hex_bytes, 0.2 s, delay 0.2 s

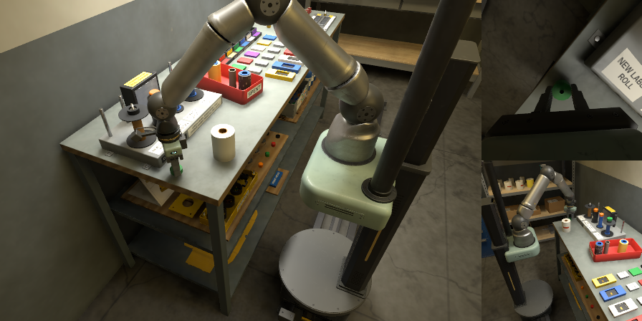R -212 656 701, 0 100 0, -35 0 94, 36. Base. Camera 1546, -1 67 74, 100 1 0

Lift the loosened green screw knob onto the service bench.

7FF7F980C7FD80480AC3A800800800
